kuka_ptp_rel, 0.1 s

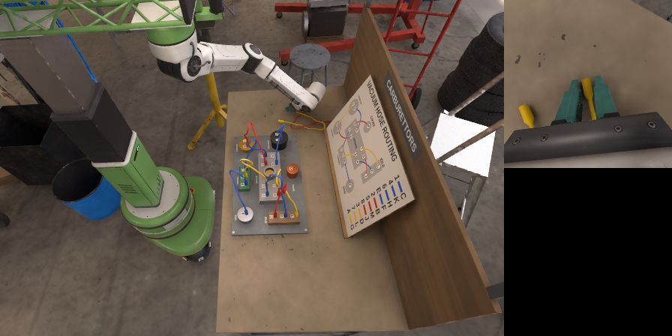R joints -57 62 117 70 121 94 -166, 722 312 18, -46 41 -79, 67 75 0, 22. Torso joints 561. Base. Camera 593 -786 1125, -5 55 -84, 100 0 -7

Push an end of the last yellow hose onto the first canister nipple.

PTP_REL {A1 0.02, A2 -0.01, A3 0.00, A4 -0.05, A5 -0.01, A6 -0.02, A7 0.03}
GRIP(0.0)
